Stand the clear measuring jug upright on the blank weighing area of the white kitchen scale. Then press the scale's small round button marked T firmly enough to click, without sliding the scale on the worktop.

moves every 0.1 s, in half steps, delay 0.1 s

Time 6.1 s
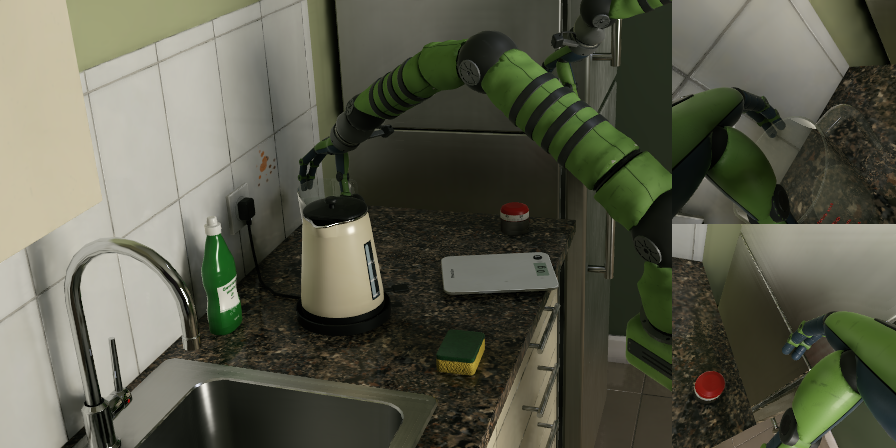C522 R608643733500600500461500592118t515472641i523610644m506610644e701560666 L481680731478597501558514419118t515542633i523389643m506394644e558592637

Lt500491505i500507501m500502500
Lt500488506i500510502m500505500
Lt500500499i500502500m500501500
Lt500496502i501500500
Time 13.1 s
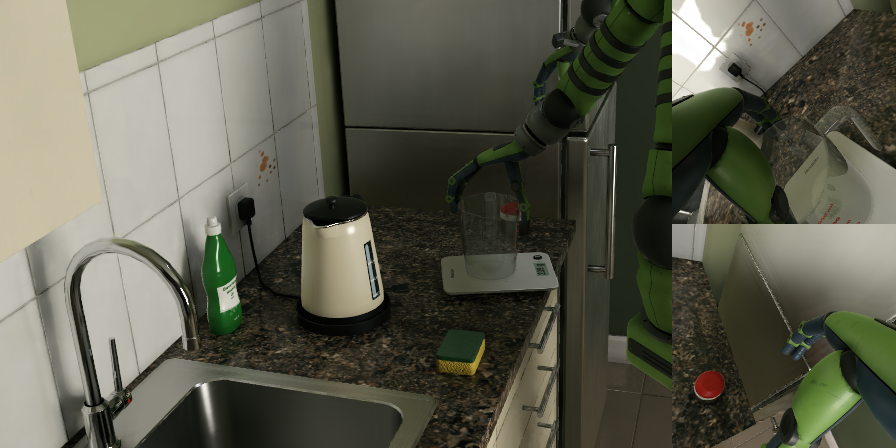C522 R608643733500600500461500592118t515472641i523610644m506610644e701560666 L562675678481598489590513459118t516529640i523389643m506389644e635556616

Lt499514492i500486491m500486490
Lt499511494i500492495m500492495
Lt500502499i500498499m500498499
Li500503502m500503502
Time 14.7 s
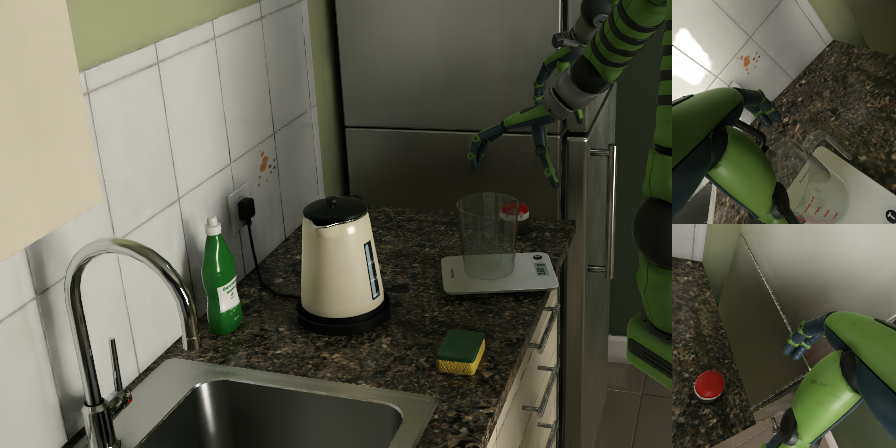C522 R608643733500600500461500592118t515472641i523610644m506610644e701560666 L580660687476597491584516449118t515539634i523378637m506378637e635552603

L564508523498510502500
L544504516498508500500
L522502508
L508500502500502500500
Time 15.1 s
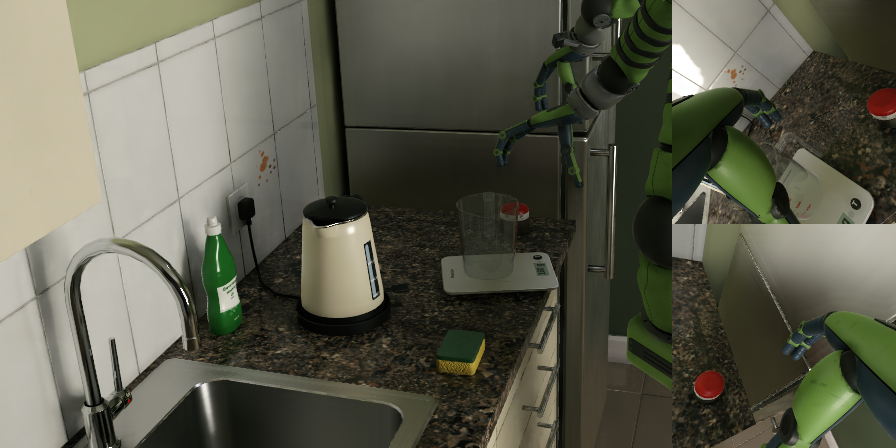C522 R608643733500600500461500592118t515472641i523610644m506610644e701560666 L589662691475596491581516444118t515539634i523378637m506378637e639553605

hold
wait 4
L500500496
hold
hold
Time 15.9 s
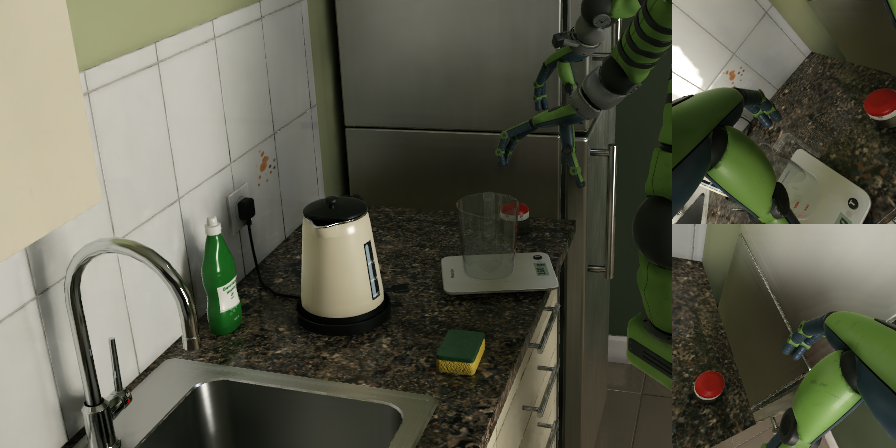C522 R608643733500600500461500592118t515472641i523610644m506610644e701560666 L590662691475596491581516444118t515539634i523378637m506378637e639553605

hold
Lt503499501i500499500
Lt533477508i501490497m500494501
Lt568435499i502477490m499477499
Lt572393475i503474487m499463492
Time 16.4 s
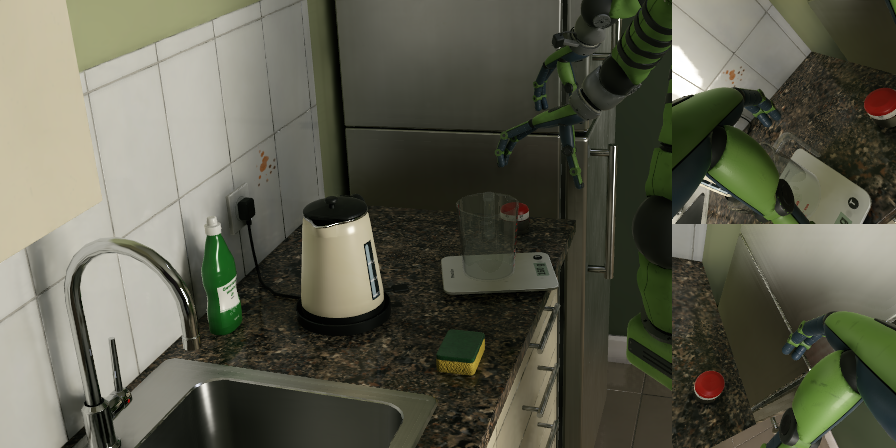C522 R608643733500600500461500592118t515472641i523610644m506610644e701560666 L590662691475596491581516444118t551516642i524367633m506369638e639553605

Lt529375449i502477485m498460483
Lt484401452i501487489m499475486
Li501489489
Lt484484492i500495496
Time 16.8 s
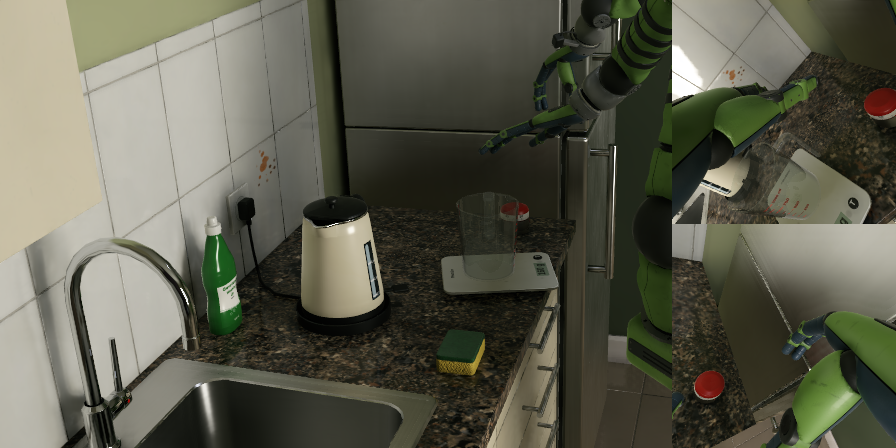C522 R608643733500600500461500592118t515472641i523610644m506610644e701560666 L590662691475596491581516444039t581391590i526344618m505330622e639553605

Lt495504505i495514513m499519515
Lt494522514i488561535m499581526
Lt480539515i488598531m501626489
Lt465552505i494589514m502607448
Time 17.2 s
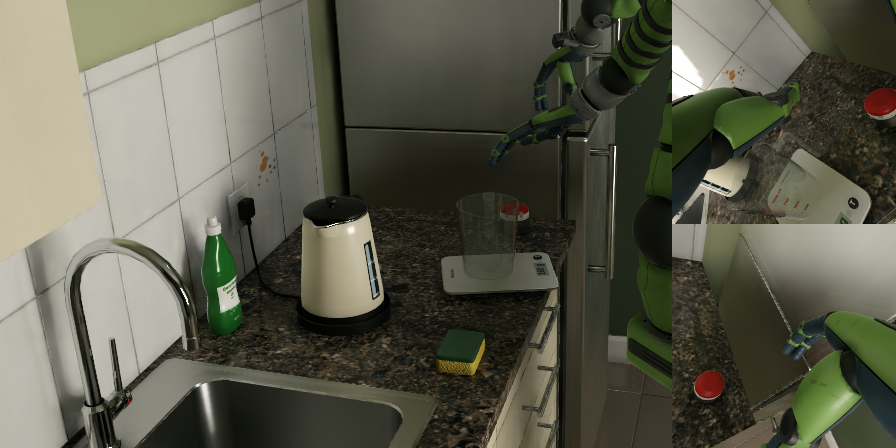C522 R608643733500600500461500592118t515472641i523610644m506610644e701560666 L590662691475596491581516444000t566395597i517377642m503383648e639553605

Lt460549493i501555499m505554437
Lt474530491i502524495
Lt489513493
Lt495506497i500505498m500501497
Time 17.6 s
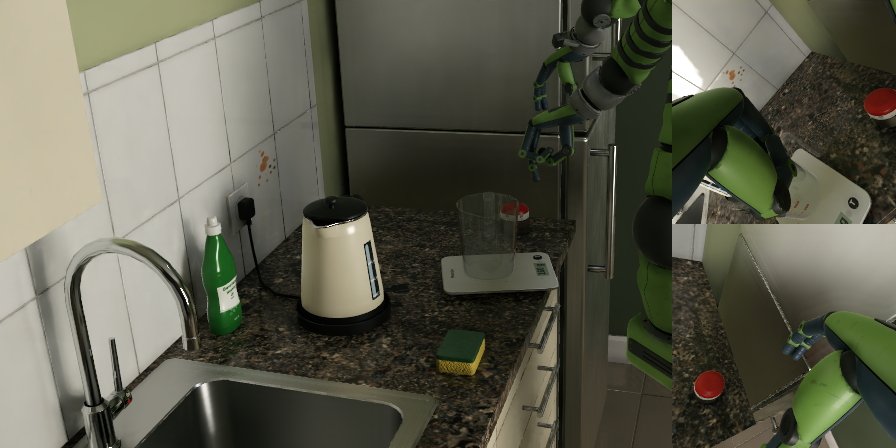C522 R608643733500600500461500592118t515472641i523610644m506610644e701560666 L590662691475596491581516444000t525448593i515453646m507466584e639553605

L500502498i500505498m500500498
L500512496500502500500m500500498
L498530496500504500500i500502499
L498552496500506502500
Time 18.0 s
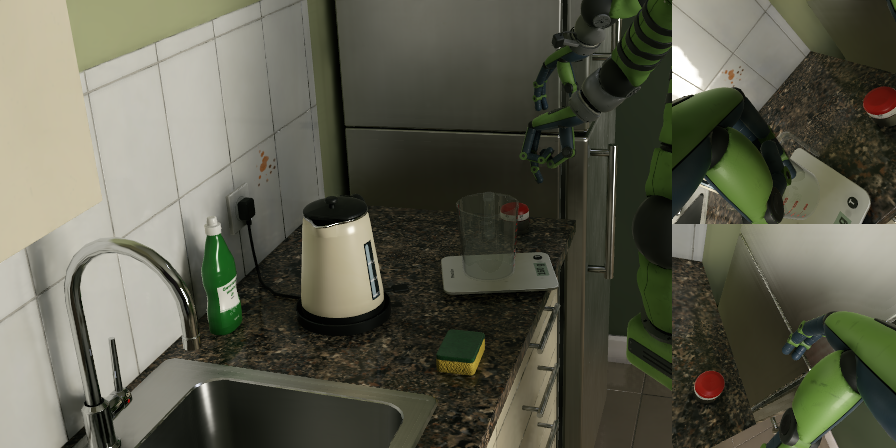C522 R608643733500600500461500592118t515472641i523610644m506610644e701560666 L590665690475596491581516443000t522452591i515459644m507466581e641554607

L496574496500510502500
L494594494498512504500
L494604494498512502500
L496604494498510502500e613594581
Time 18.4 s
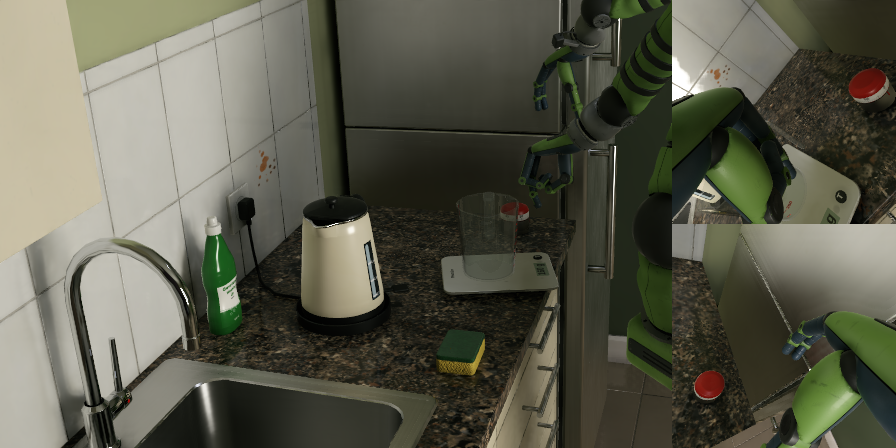C522 R608643733500600500461500592118t515472641i523610644m506610644e701560666 L588679690472596492577517438000t522452591i515458644m507466581e650560615

L498594496500508502500e615608573
L498580496e610614559
L500564496e596610545
L500544498
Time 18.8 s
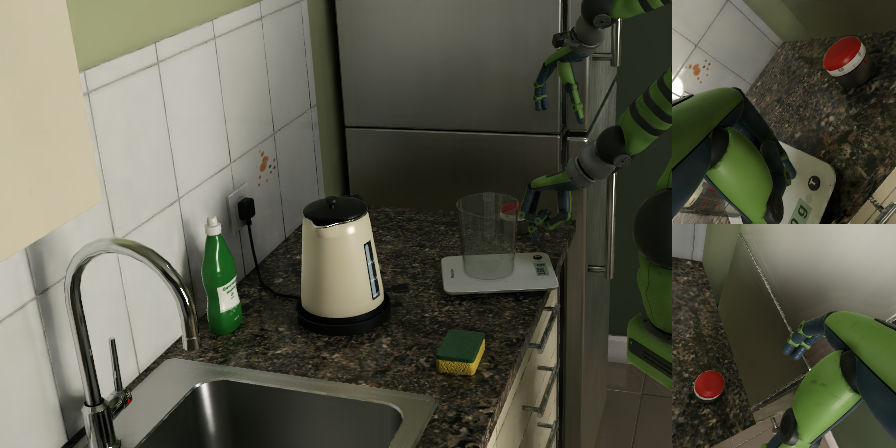C522 R608643733500600500461500592118t515472641i523610644m506610644e701560666 L588696690471595492574517435000t522452591i515458644m507466581e671579629

L500528498
L500518498
L500514498
L500512498
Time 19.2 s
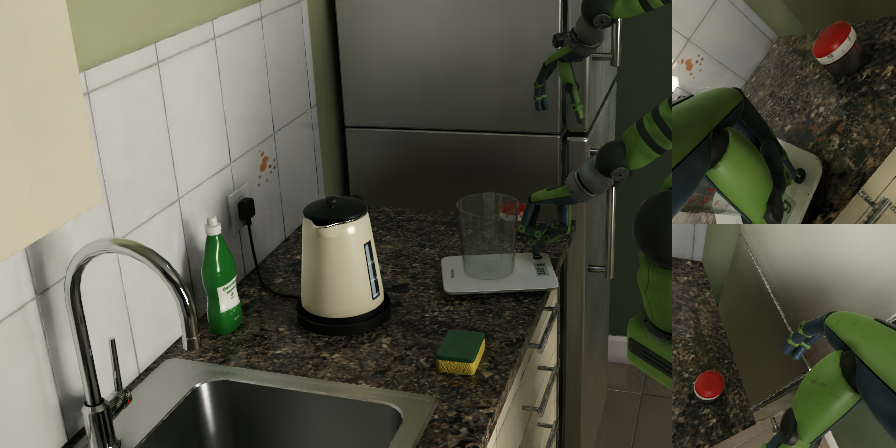C522 R608643733500600500461500592118t515472641i523610644m506610644e701560666 L588702690471595492574517435000t522452591i515459644m507466581e684595633

L500510498
hold
L502504498
L502494498
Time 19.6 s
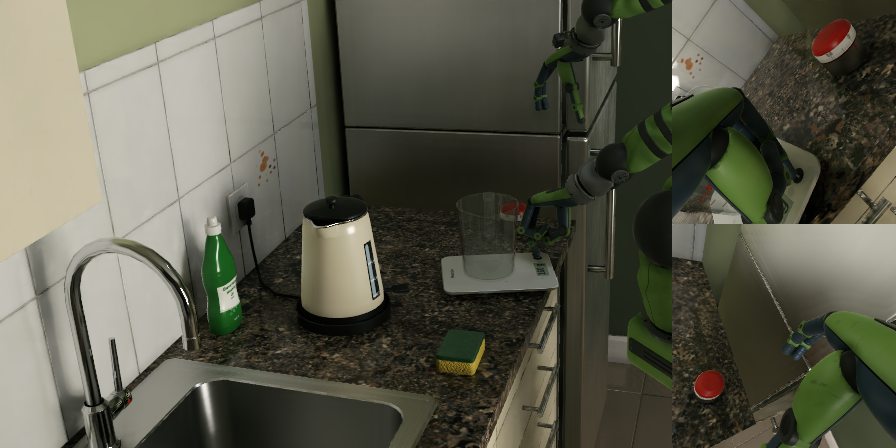C522 R608643733500600500461500592118t515472641i523610644m506610644e701560666 L588703690471595493574518435000t522452591i515459643m507466581e685597633

L502478498
L502452498
L504432496e404376457
L510410494e393370433
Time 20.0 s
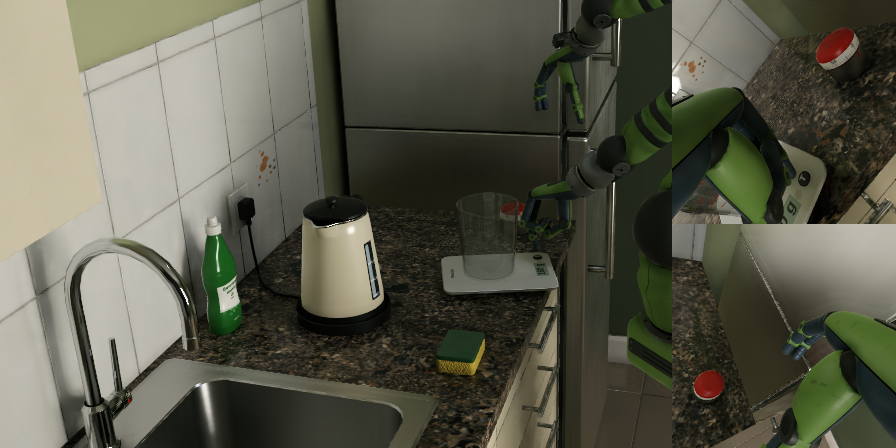C522 R608643733500600500461500592118t515472641i523610644m506610644e701560666 L588696690471595493574518435000t522452591i515458644m507466581e674581629

L518398494e389378415
L526390492e387388403
L534390492
L540392490
